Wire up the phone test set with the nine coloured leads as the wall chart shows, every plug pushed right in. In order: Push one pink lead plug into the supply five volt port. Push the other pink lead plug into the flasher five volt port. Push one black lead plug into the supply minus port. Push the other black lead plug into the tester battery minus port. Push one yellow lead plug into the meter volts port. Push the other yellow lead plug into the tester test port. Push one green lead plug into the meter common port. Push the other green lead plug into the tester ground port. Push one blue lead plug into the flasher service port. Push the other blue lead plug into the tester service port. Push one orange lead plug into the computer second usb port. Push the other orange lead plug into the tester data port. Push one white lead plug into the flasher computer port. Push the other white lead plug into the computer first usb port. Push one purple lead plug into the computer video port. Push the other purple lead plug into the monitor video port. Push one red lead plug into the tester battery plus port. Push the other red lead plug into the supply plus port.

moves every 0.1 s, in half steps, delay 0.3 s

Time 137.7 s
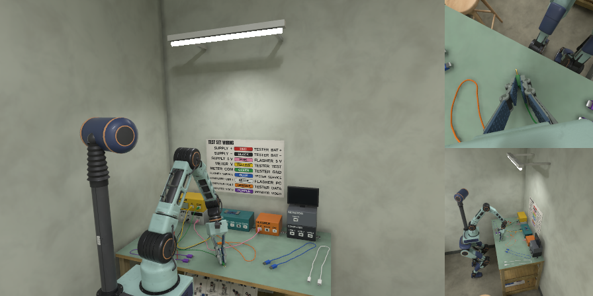C508 R496685564515593466408500460010e464553535

R502436539500464500500
R503458556500450500500
R505486565499440498500
R504500570499434498500
R504500570500436500500
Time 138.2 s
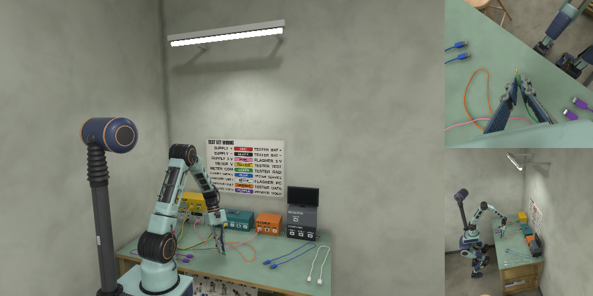C508 R497671571523593471420501440010e460548529

R506498569501436502500
R504498568500436500500e508504501
R506498566502436499500
R507498568503436500500
R507498568501436502500
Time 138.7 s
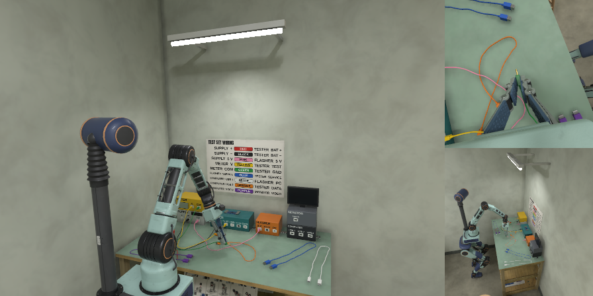C508 R498671590536593489470500405010e460550532

R507498568500436500500
R507498568500436500500
R507498568503436500500
R509498567503436500500
R510498568500434500500
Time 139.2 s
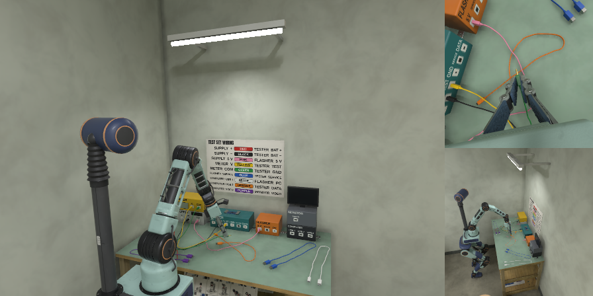C508 R500670607536593509524500403010e463551532

R508498569500436500500e561526500
R508500569501438502500
R513504571501436502500
R513510571501440502500
R515526565503462500500
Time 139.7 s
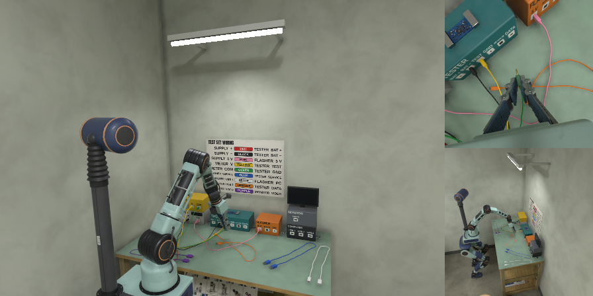C508 R502670625525593528574500433010e474556533

R517540555502482499500
R513538543
R510522533
R506510518
R502504506
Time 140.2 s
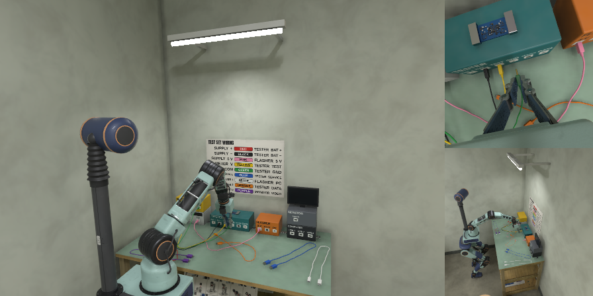C508 R507676642513593535593501464010e489571538

R501500502
hold
hold
hold
hold
R499500506
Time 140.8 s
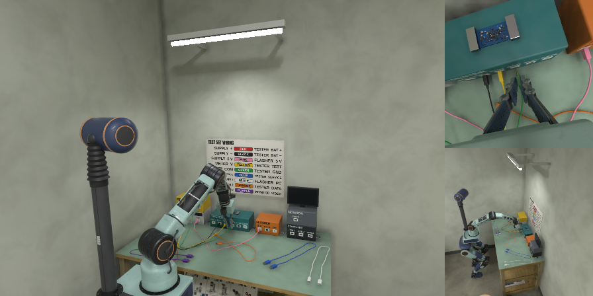C508 R508678646514593535593500463010e489575542

R500500510
R503500510
R505500509
R503500510
R503500510
R504500512
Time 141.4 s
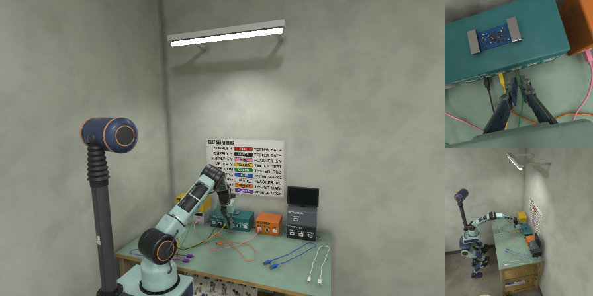C508 R508678648514593535593500463010e489576543

R505500514
R505500516
R504500515
R506500518
R508500519
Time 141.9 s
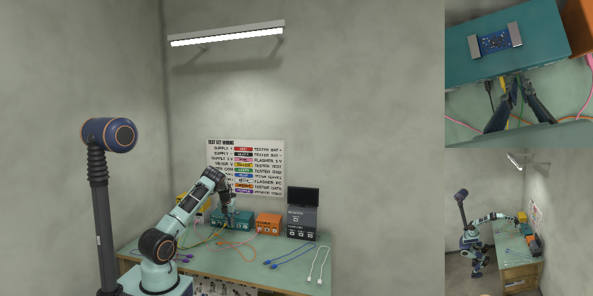C508 R509678650513593534593500463010e489579545

R507500522504500499500
R508500519
R506500521
hold
R505500516
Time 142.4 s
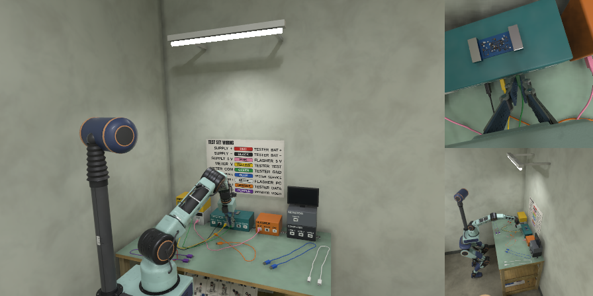C508 R510678651513593534593500463010e489581547

R503500510
R502500506
R500500503
R500500500
hold
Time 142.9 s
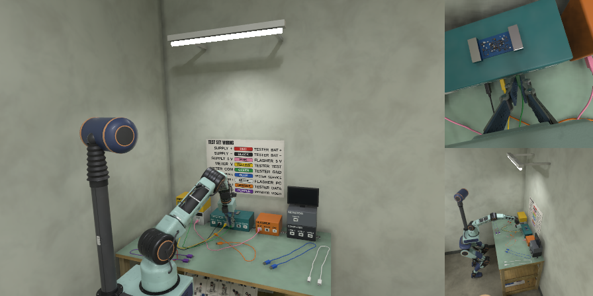C508 R510678651513593534593500463010e489581546

hold
R500498500500500500510
hold
hold
hold
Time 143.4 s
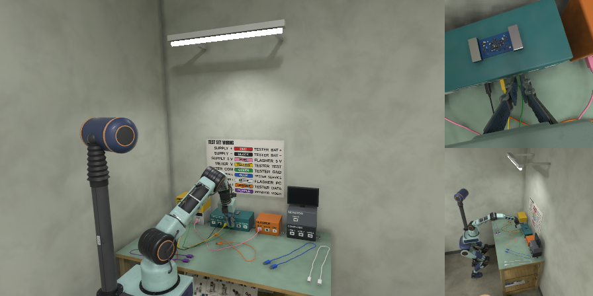C508 R510678651513593535593501463011e489580546

R498494494
R492476483
R490458467500492500500e509462460
R490448445500474500500
R494456431500456500500
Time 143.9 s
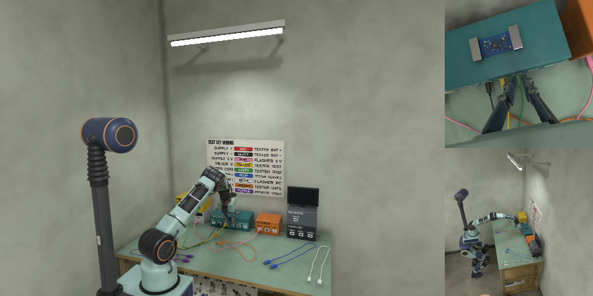C508 R509677650514592536593501463020e489579545

R497474431501440502500
R501490436501432502500
R504494436501428502500
R502494438502428503500e573544431
R505494438501428504500e567554440
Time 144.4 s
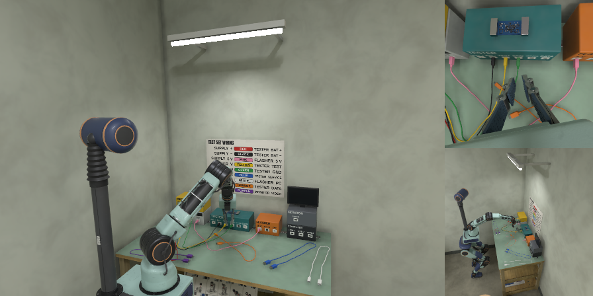C508 R507666635501592539600500498020e497569528

R505496438500428503500e557556453
R502494440500428503500
R502494440501430504503
R502496440501430504500
R502496440501430504500
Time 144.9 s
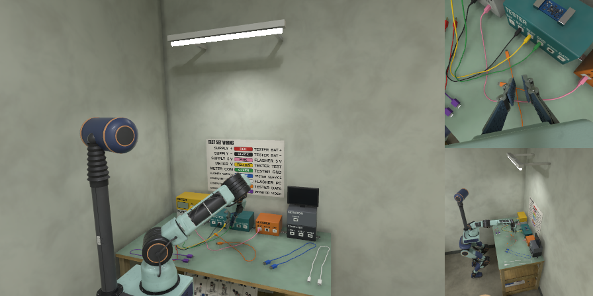C508 R509664616474591532576499565020e516581509

R502494440500428503500
R502494440500428503500e511536511
R499494443498430504500
R500496442498430504500
R499494443498430504500
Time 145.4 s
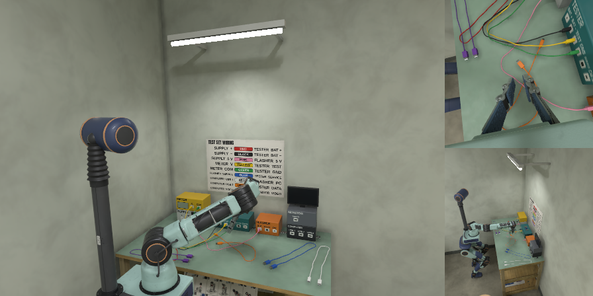C508 R509662601459590512527499596023e520589507

R499498443497430502500
R498506446497434502500
R498518458498448501500e503516510
R498530478498472501500
R498532491497490500500
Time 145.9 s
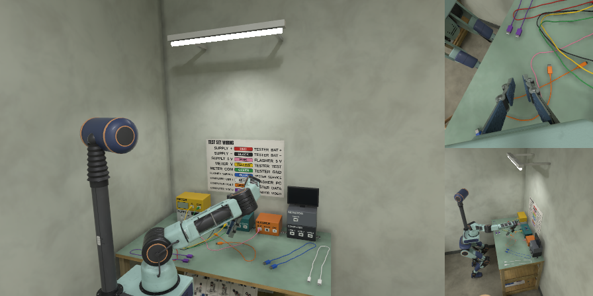C508 R509661586458589484463499593023e521594511

R499520498
R500506500500500500500
hold
hold
hold
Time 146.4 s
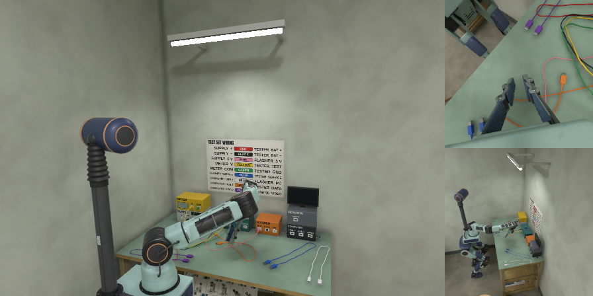C508 R508667582462589476447500585023e522597512

B500499500
B500496500
B500490500
B500484500
B500479500
B500475500
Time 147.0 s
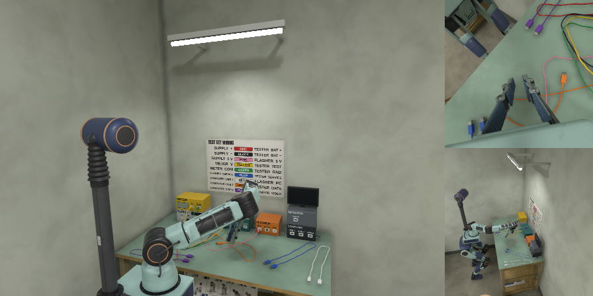C508 R510667581462589476447500585023e522597512

B499471500
B499468500
B500466500
B500464500
B499464500
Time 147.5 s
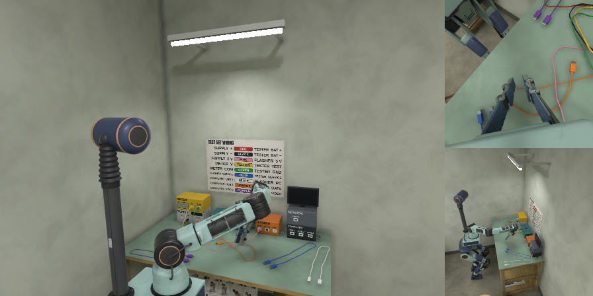C508 R523667575462589476447500585023e536597506

B499464500
B500466500
B500468500
B499470500
B499474500
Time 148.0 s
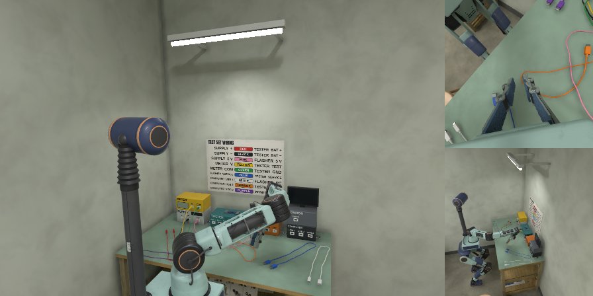C508 R540667569461589476447500585023e551597500

B500479500
B500484500
B500489500
B500494500
hold
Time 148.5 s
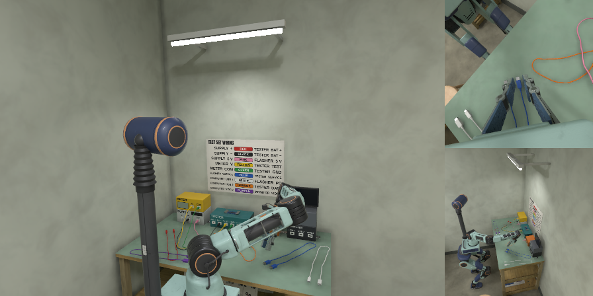C508 R553667564461589476447500585023e565598495

hold
hold
hold
R500522500
R498548501
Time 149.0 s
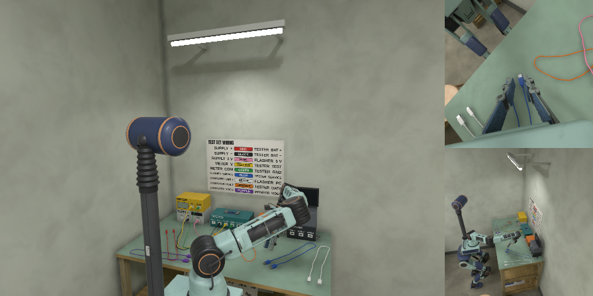C508 R555667563461589476447500585023e568598494

R498566501
R498568501
R500554500
R500532500
R500514500
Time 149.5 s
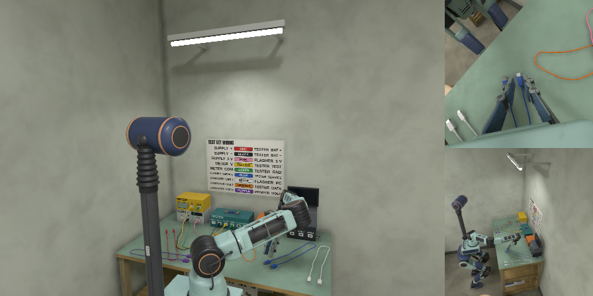C508 R555678563461589476447500585023e569601494

R500504500500500500477
hold
hold
hold
R500496500
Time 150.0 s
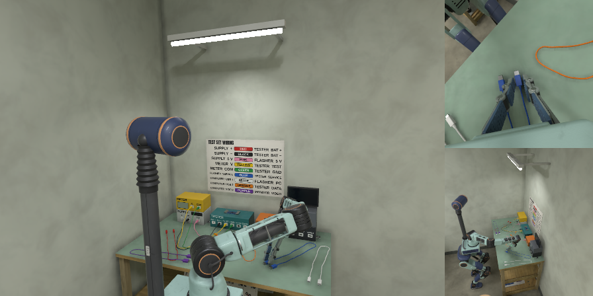C508 R555684563461589476447500585018e570605495

R500476500e499492493
R500454503500504500500e498484491
R501440514500522500500
R503440530500542500500
R504460540500556500500
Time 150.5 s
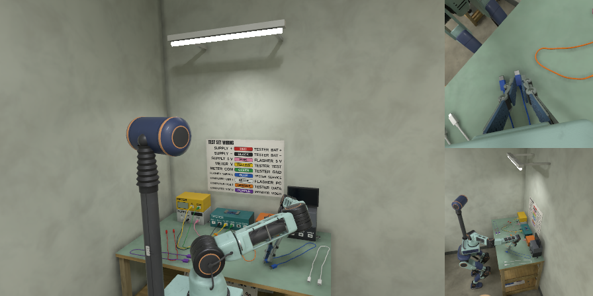C508 R555681563461589476447500585014e570605495

R504486545500562500500
R505498549500568500500e506496475
R505500549503568500500
R502500549503566500500
R501498547502568499500
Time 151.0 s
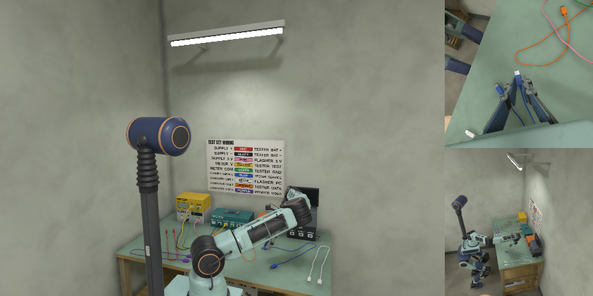C508 R556671573455589495490501599014e569598492

R501498547500568500500
R501498547500568500500
R502500549502566499500e486460488
R501498550502566499500e480456498
R500498548502566499500e472446509
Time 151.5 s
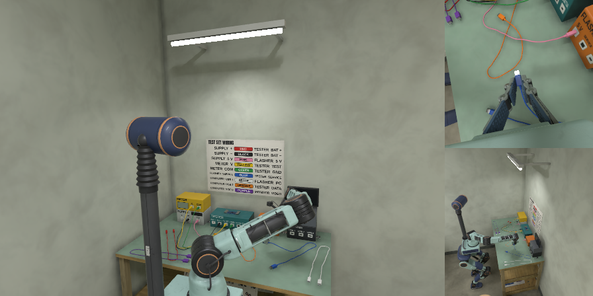C508 R557670587462589525556501583014e568591485

R498498550500568500500e460438524
R498498550500568500500e448434538
R499498551499568498500e434432552
R499498551499568498500e422434563
R499496551500568497500e413442573
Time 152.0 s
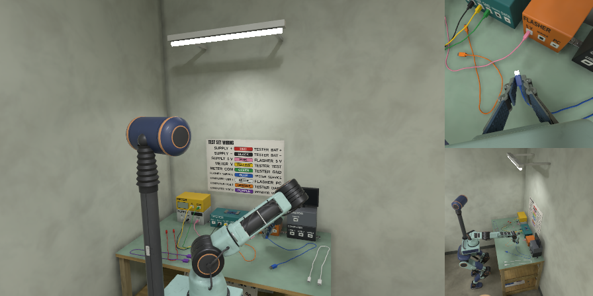C508 R556670601484589543594501533014e559576490

R499498554500568497500e404454582
R503504556500562497500e410474586
R508520559502544499500
R515538555500522500500
R517540545500508500500
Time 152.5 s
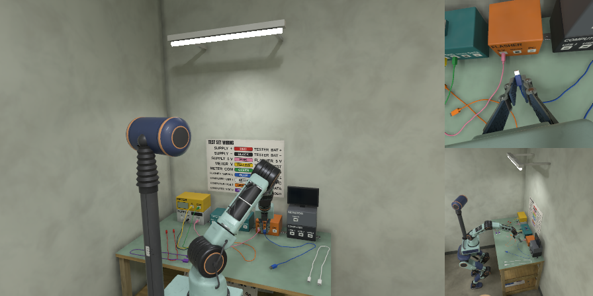C508 R556670616511589544596501473014e537564510

R511526534
R508512519
hold
hold
R500500500
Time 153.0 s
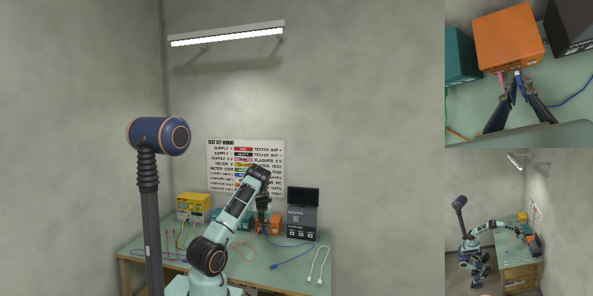C508 R559678627516589543593501463014e536572521

hold
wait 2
R498500504500502500500
R499500508
R500500510
R503500510
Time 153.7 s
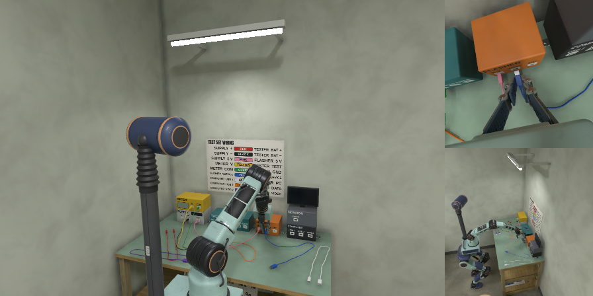C508 R559678627516589543593501463014e536573521

R503500510
R504500512
R504500515
R505500516
R505500516
